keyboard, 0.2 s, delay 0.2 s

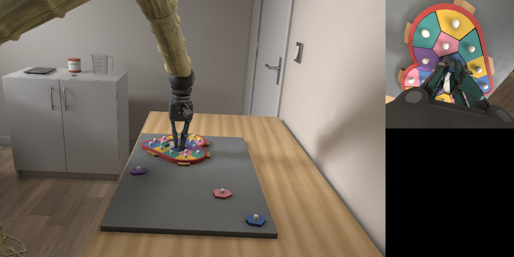R -28 454 1151, -1 100 0, -99 -1 -10, 12. Base. Camera 1310, 1 33 94, 100 -4 0

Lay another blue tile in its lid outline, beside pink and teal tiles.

> f1 s1 z10
